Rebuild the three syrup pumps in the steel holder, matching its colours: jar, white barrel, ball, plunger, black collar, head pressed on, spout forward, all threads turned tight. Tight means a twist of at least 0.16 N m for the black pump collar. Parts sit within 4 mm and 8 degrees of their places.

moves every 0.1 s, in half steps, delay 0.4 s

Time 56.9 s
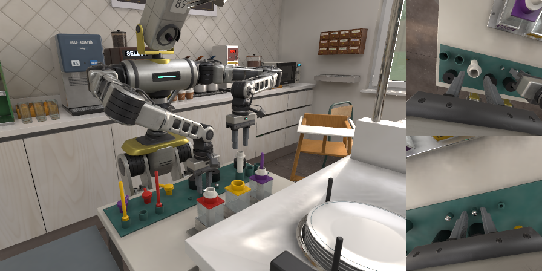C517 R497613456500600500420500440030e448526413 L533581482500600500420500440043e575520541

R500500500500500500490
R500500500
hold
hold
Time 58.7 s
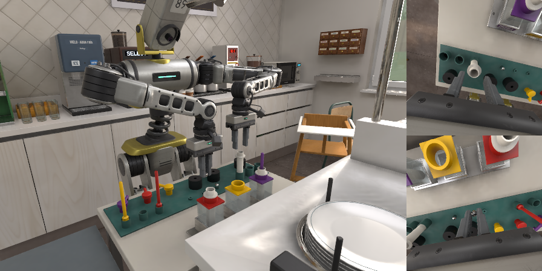C517 R499586432500600500420501440013e436511407 L533581482500600500420500440043e575520541

R507472422e493486499
R505482441
R503492460
R502502478
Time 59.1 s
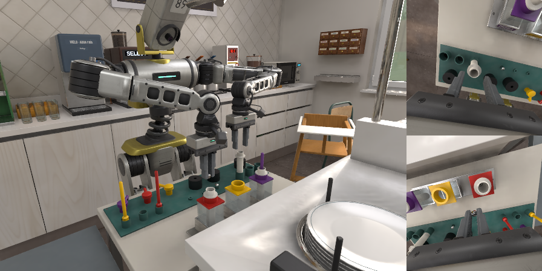C517 R501579415500600500420500440013e431508405 L533581482500600500420500440043e575520541

R502510494
R502510501
R500506500
R500504500
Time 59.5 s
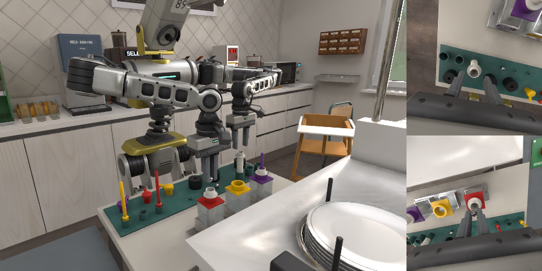C517 R502577406500600501420501440013e431507405 L533581482500600500420500440043e575521541

hold
hold
hold
R500508500 L500518500
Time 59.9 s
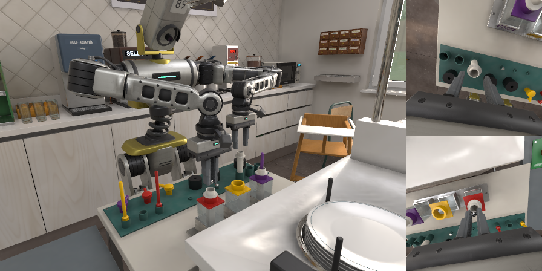C517 R502578406500600500420500440013e431508405 L533581482500600500420500440043e575521541

R500516500 L501534498
R500520500 L501538498
R500518500 L500530500
L500518500
R500502500
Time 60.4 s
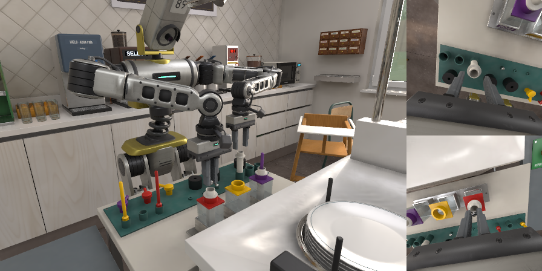C517 R502579406500600500420500440013e431509405 L533584482500600500420500440043e575522540

R500500500 L500500500
L500500500500500500488
hold
hold
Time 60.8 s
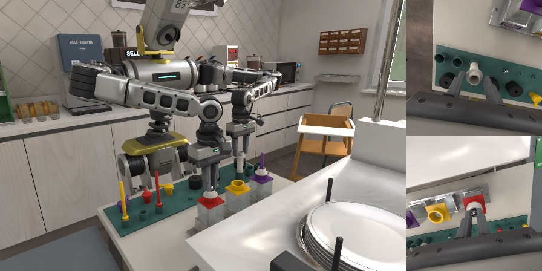C517 R502582406500600500420500440013e432510405 L533589482500600500420500440043e575524540

hold
L500500500500500500489
hold
hold
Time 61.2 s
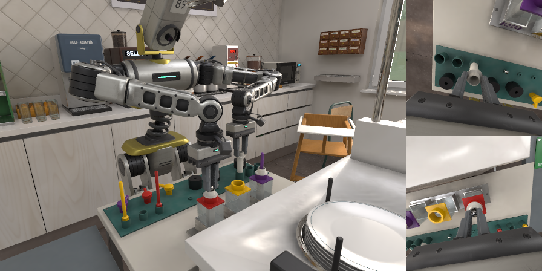C517 R502582406500600500420500440013e432510405 L533589482500600500420500440031e575524540

hold
L500500500500500500496
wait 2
R500500500500500500512 L500486500
L500470500
L500456500
R499498502500500500505 L496448495
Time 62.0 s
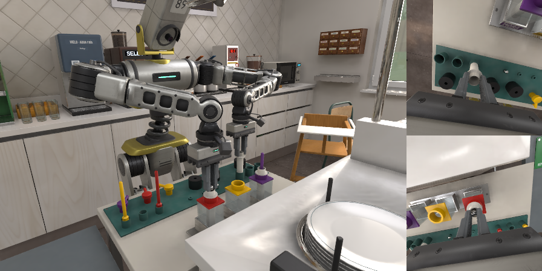C517 R502582406500600500420500440013e432510405 L533589482500600500420500440024e575524540

R496488502 L488450476
R489478504 L477456454
R468472515 L472460432
R444474530 L468460417e486480408
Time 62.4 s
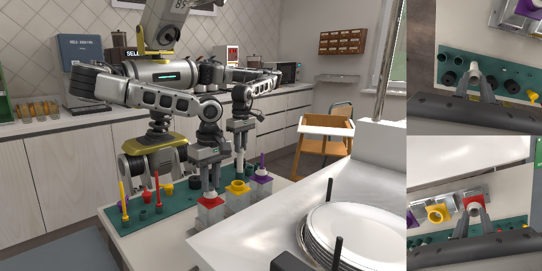C517 R502582406500600500420500440030e432510405 L533581482500600500420500440024e575521540

R424476542 L467460409
R412480548 L472462405
R407484552 L478464404
R408486553e420484501 L484466404
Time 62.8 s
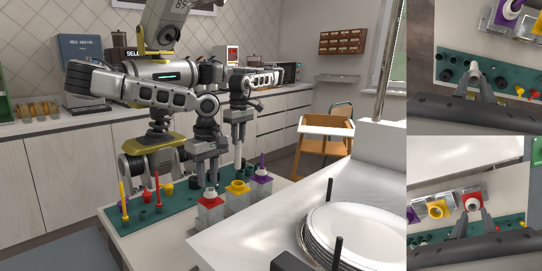C517 R497578408500600500420500440030e424506404 L528573471500600500420500440024e573518524

R411486550 L489466403
R419488546 L496464404
R436496537 L501468407
R456504524 L503474414
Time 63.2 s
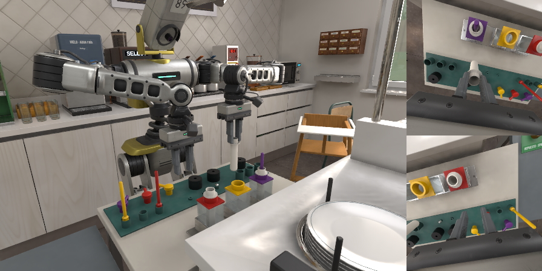C517 R478574419501600500420501440030e407503403 L523564450500600501420501440024e566514505

R477510513 L506484431
R494512505 L505494451
R500510500 L504502475
R501506498 L503508492
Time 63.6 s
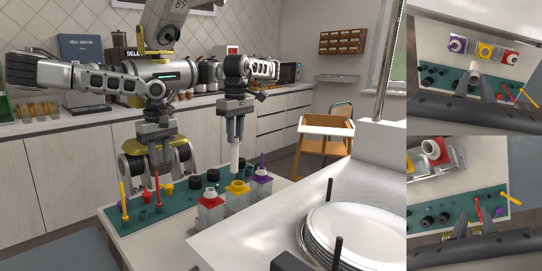C517 R463572428501600500420501440030e395503405 L522557430500600501420500440024e555510491

L501510498
R500502500
L500504500
hold
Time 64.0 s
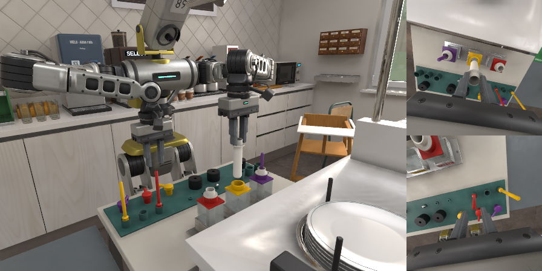C517 R461574429500600500420500440030e394504405 L522556421500600500420500440024e551510487

L500502503
hold
hold
hold
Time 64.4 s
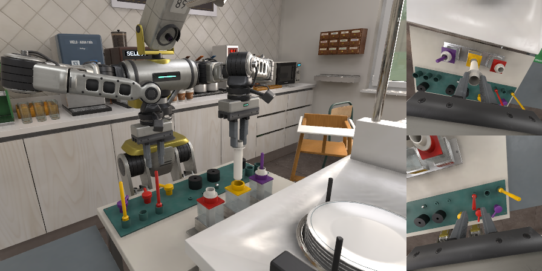C517 R461574429500600500420500440030e394504405 L522557421500600500420500440024e551510487

R500516500 L501508498
R500536500 L503518500e502502501
R500554500 L503524500
R502560501e512520494 L500524500
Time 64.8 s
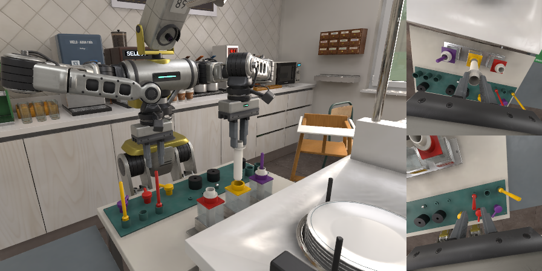C517 R461575429500600500420500440030e394504405 L522558421500600500420500440024e551511487

R500550500 L500534500
R500534500500500500486 L500546500
R500516500 L500562500
R500504500500500500485 L499572502
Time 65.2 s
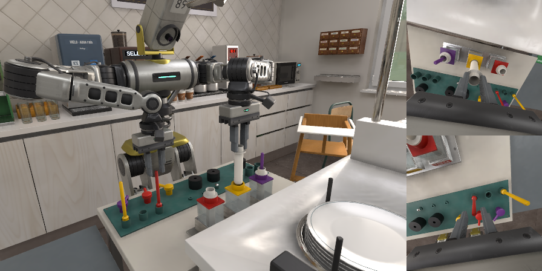C517 R461586429500600500420500440030e396508404 L523563421500600500420500440024e552512487

R500500500 L499572502
L499564502
L500548500
L500530500
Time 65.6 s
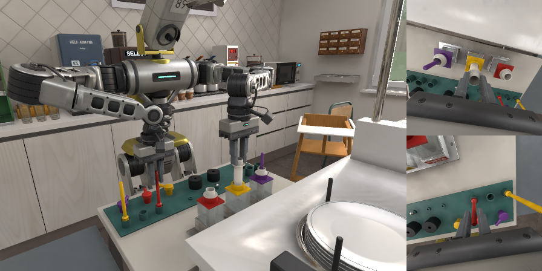C517 R461589429500600500420500440009e398510403 L523577421500600500420500440024e552519487

L500514500
L500504500
hold
hold
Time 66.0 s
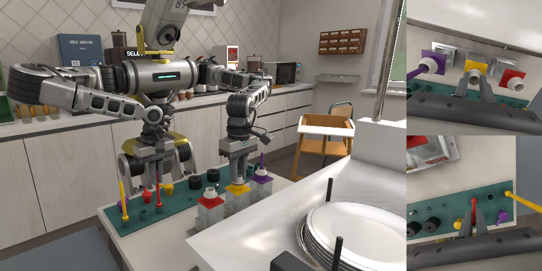C517 R461589429500600500420500440009e398510403 L523586421500600500420500440024e551524487

R500486500 L500502500500500500516
R500472500
R503452500 L500500500
R505434496 L500496500
R517420491 L500486500e501488498
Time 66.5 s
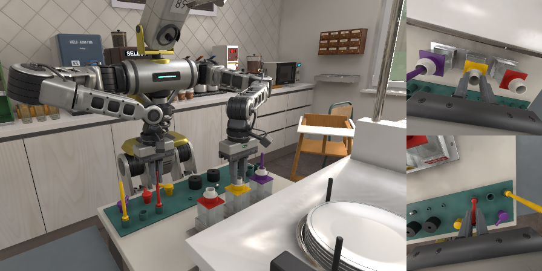C517 R461588429500600500420500440009e397510404 L523586421500600500420500440041e551525487

R532418482 L499474502e504480501
R552428472 L491474511
R567440463 L483486525
R576450458 L468504544
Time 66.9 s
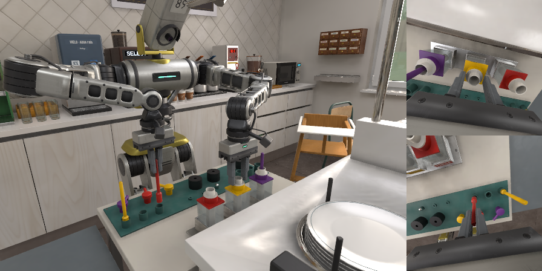C517 R462575428500600500420500440009e396504404 L523585421500600500420500440040e551524487

R579458457e564476502 L459522562500500500490
R580464456498500499500 L457536575
R581464454 L459542585
R577470456 L470544591e528520539
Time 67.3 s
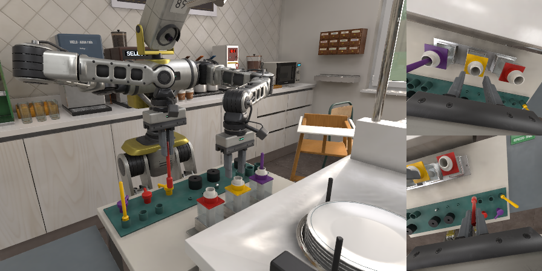C517 R478560419500600501420500440009e406498404 L517583428500600500420500440040e554522490

R569474460 L479544592e528518542
R555484469 L489544590
R539494479 L493540584
R519504489 L499534563
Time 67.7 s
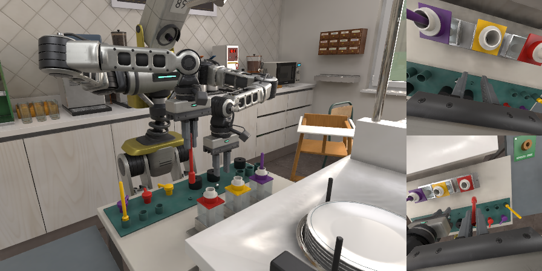C517 R495553410500600501420500440009e421495405 L510592447501600500420500440030e559527497

R504510495 L501528541
R500510497 L501520521
R500506500 L501514506
R500504500
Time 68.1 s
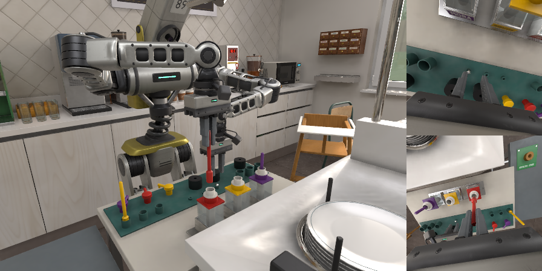C517 R502552406500600500420500440009e429495407 L509600463500600500420500440030e564531506

L500506500
hold
L500504500
hold
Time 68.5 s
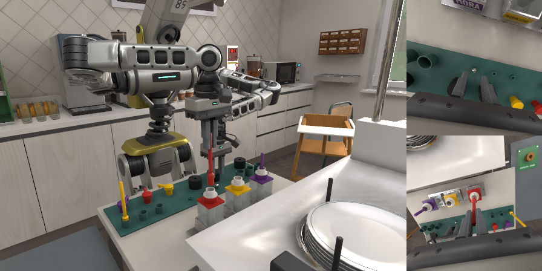C517 R502553406500600500420500440009e429496407 L509602464500600500420500440030e565533508

hold
R500500500
hold
R500502500
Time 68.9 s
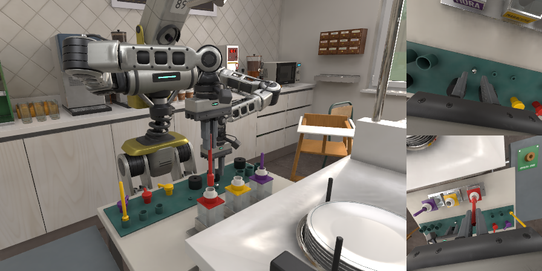C517 R502553406500600500420500440009e429496407 L509603464500600500420500440030e564534508

R499508502
R499516502
R499522502 L500510500
R500524500 L500522500
R500532500 L500534500
R500542500 L500538500
R500560500 L500534500
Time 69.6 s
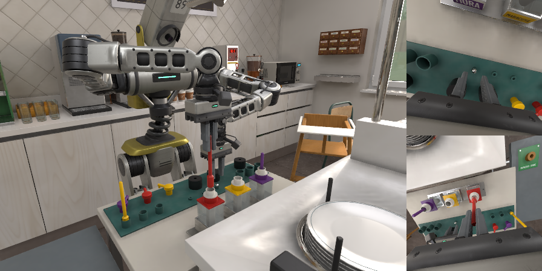C517 R501556406500600500420500440009e429497407 L509604464500600500420500440030e564534508

R500576500e505528496 L501524498500500500489
R498576499 L500512500
R498568499 L500504500500500500479
R500556500
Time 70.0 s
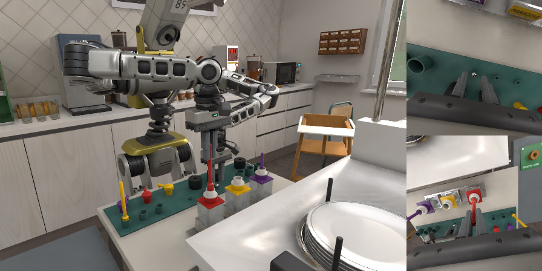C517 R501562406500600500420500440009e430501406 L509610464500600500420500440030e563538508

R500546500
R500536500
R500530500
hold
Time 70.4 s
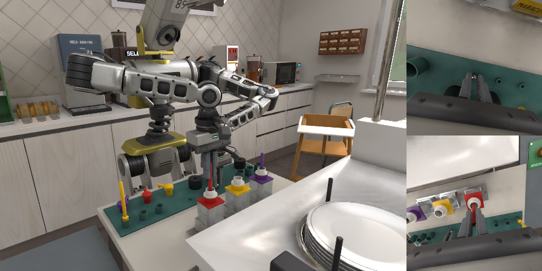C517 R501577406500600500420500440009e431507405 L509613464500600500420500440012e563539508

hold
R498516499
R498506499
R498502499
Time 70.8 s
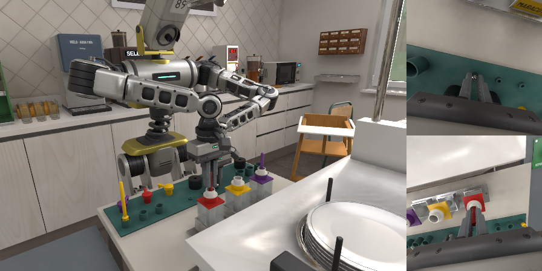C517 R501580406500600500420500440009e431508405 L509613465500600500420500440012e563539508

R499502502500500500516
hold
R500502500
hold
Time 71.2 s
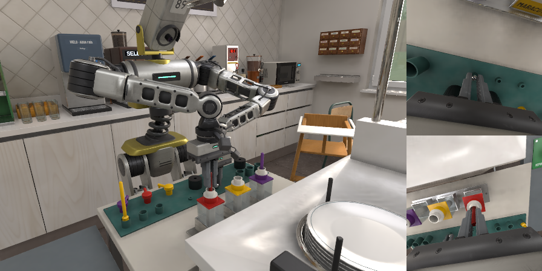C517 R501580406500600500420500440009e431508405 L509613464500600500420500440012e563539508

L500498500
L500486500
R500498500 L501470498e505478496
R500486500 L503448490
R500472500 L506428479
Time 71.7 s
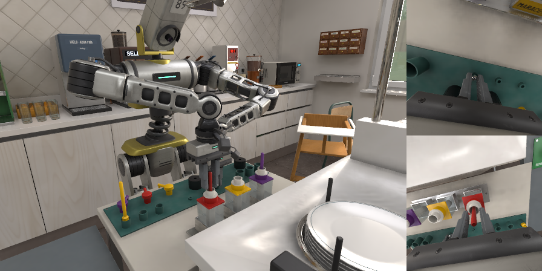C517 R501580406500600500420500440025e431508405 L509613464500600500420500440012e563539508

R500454500 L512420459
R497444500500500500505 L518422438
R484452501 L524434423
R466468501 L528444415
